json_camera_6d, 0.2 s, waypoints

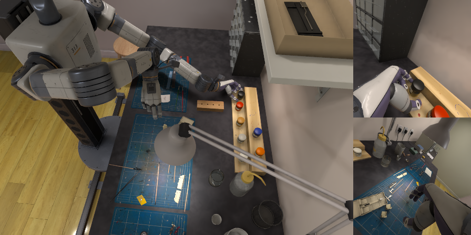R -81 -35 924, 0 54 84, 8 84 -54, 50, tips 15 15 124, 24 79 125, 6 79 125, -10 40 66, -22 39 60. L 338 -119 1187, 71 67 21, -54 71 -46, 32, tips 15 -14 124, 15 -79 125, 6 -44 74, -10 -40 66, -21 -39 60. Base. Camera 958, 0 -55 -84
{"right": {"position": [-0.081, -0.035, 0.924], "rotation": [0.997, -0.071, 0.043, 0.083, 0.836, -0.543], "gripper": 0.050, "thumb": [0.015, 0.015, 0.124], "index": [0.024, 0.079, 0.125], "middle": [0.006, 0.079, 0.125], "ring": [-0.010, 0.040, 0.066], "little": [-0.022, 0.039, 0.060]}, "left": {"position": [0.338, -0.119, 1.187], "rotation": [0.458, -0.211, -0.863, -0.538, 0.707, -0.459], "gripper": 0.032, "thumb": [0.015, -0.014, 0.124], "index": [0.015, -0.079, 0.125], "middle": [0.006, -0.044, 0.074], "ring": [-0.010, -0.040, 0.066], "little": [-0.021, -0.039, 0.060]}, "base": [0.000, 0.000, 0.000]}

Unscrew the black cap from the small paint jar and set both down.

{"right": {"position": [-0.081, -0.035, 0.924], "rotation": [0.997, -0.071, 0.044, 0.083, 0.836, -0.543], "gripper": 0.050, "thumb": [0.015, 0.014, 0.124], "index": [0.024, 0.079, 0.125], "middle": [0.006, 0.079, 0.125], "ring": [-0.010, 0.041, 0.066], "little": [-0.021, 0.040, 0.060]}, "left": {"position": [0.338, -0.119, 1.188], "rotation": [0.458, -0.214, -0.863, -0.538, 0.706, -0.460], "gripper": 0.025, "thumb": [0.015, -0.019, 0.124], "index": [0.015, -0.074, 0.125], "middle": [0.006, -0.044, 0.074], "ring": [-0.010, -0.040, 0.066], "little": [-0.021, -0.039, 0.060]}, "base": [0.000, 0.000, 0.000]}
